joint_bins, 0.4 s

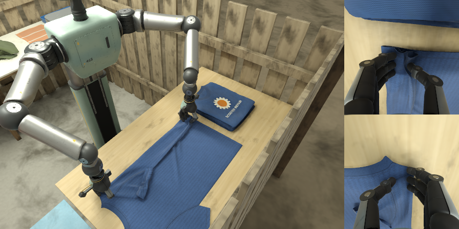R joints 90 45 -118 82 -62 4 -58, 557 -346 21, -1 1 -100, -100 -10 1, 23, tips 0 -22 145, 23 20 147, 0 19 146, -23 19 147. L joints 93 40 -122 96 -60 -1 -30, 521 257 22, 1 0 -100, 100 9 1, 24, tips 0 21 145, 23 -20 146, 0 -20 147, -23 -20 147. Torso joints 762. Base. Camera 1139 -469 1056, -50 48 -72, 71 71 -2

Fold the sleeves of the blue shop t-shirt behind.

129 136 128 141 128 122 132 52 128 128 128 128 128 128 128 128 128 128 128 128 128 133 128 140 127 122 133 49 128 128 129 128 127 128 128 128 128 128 128 128 128 128 128 128
